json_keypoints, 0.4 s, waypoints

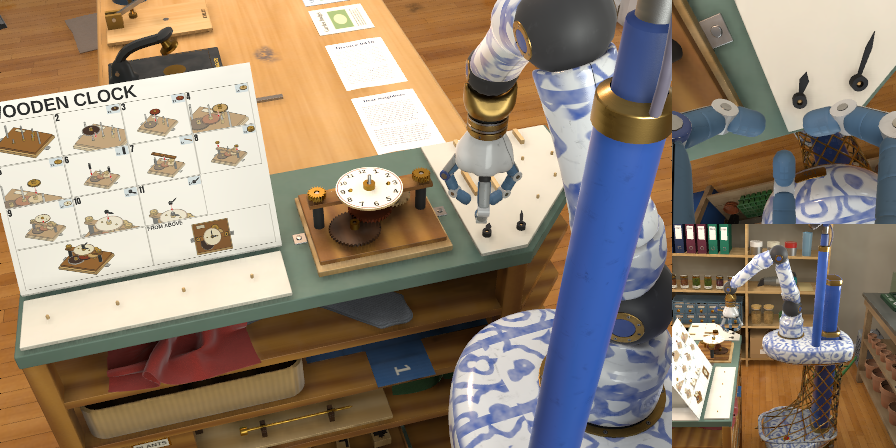R 408 15 976, 0 0 -100, -79 -61 0, 32, tips 0 -24 133, 21 12 133, -21 12 133. Base. Camera -460 483 1788, 73 -19 -65, -29 -95 -5
{"arm": {"points": [408.5, 14.7, 1095.5, 429.0, 30.5, 975.5, 387.7, -1.2, 975.6], "thumb": [0.0, -23.8, 132.6], "index": [21.1, 11.9, 132.5], "middle": [-20.7, 12.1, 132.8]}, "base": [0.0, 0.0, 0.000]}

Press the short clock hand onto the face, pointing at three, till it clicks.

{"arm": {"points": [401.2, 1.6, 1068.5, 423.9, 13.4, 948.5, 377.8, -10.1, 948.6], "thumb": [0.0, -24.6, 131.9], "index": [21.2, 12.0, 132.5], "middle": [-20.9, 12.3, 132.9]}}
